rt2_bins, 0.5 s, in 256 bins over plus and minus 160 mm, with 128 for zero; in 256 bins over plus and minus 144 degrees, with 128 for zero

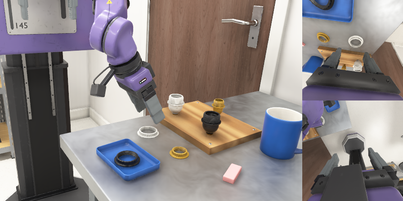R 358 -23 277, 0 0 -100, 0 -100 0, 94. L 502 164 65, -2 47 -88, -100 -6 0, 68. Camera 1071 -159 338, -81 47 -35, 48 87 4

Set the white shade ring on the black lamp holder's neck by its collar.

0 128 128 128 128 128 128 0 126 129 125 128 128 128 71
